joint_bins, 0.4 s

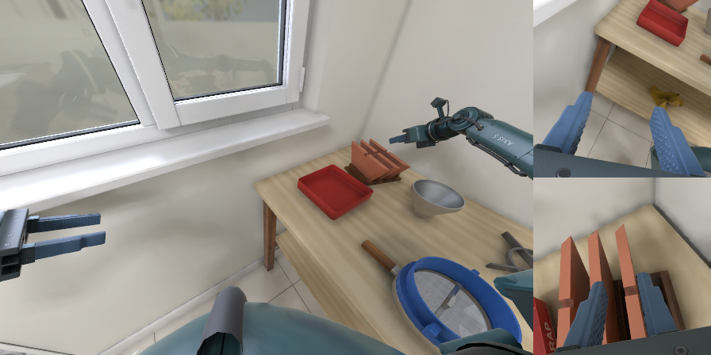R joints 76 70 -73 57 -77 44 -25, 617 -598 179, 76 4 -64, 5 -100 0, 30. L joints -18 53 38 134 -74 73 -23, 348 259 223, 45 -74 -50, -80 -58 14, 56. Torso joints 360. Base. Head -10 40. Camera 113 -15 498, 75 -13 -64, -17 -98 0

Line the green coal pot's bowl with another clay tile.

110 110 132 101 141 111 106 69 128 128 128 128 128 128 128 130 128 128 128 128 128 128
